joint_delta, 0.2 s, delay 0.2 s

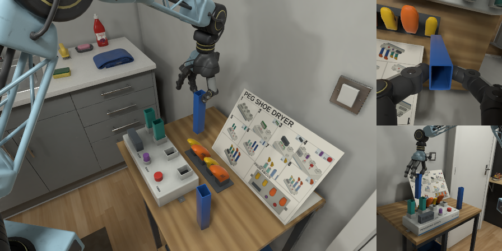R joints 40 31 13 85 -2 64 -76, 698 -359 287, 5 8 -100, 67 74 9, 22, tips 0 -23 174, 30 96 176, 0 22 177, -30 95 176. Torso joints 479. Base. Camera -33 -448 753, 75 15 -64, 17 -99 -3

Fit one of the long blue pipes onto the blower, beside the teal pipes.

R517394504630540483526485t500537479i500500500m500444462r500500500 B500500500
